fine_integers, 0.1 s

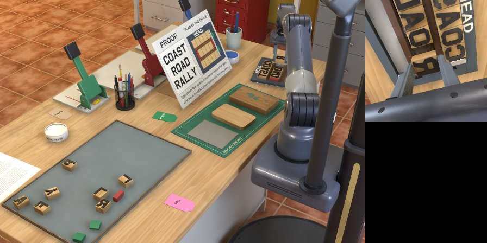R 389 -577 71, 0 -1 -100, 97 23 0, 41. Base. Camera -403 1448 1189, 45 -69 -57, -84 -55 0
38916,-57737,7112,19445,24590,-32,4089,0,0,0

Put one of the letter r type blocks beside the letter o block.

38703,-57517,6715,19444,24591,-31,3429,1,14,0
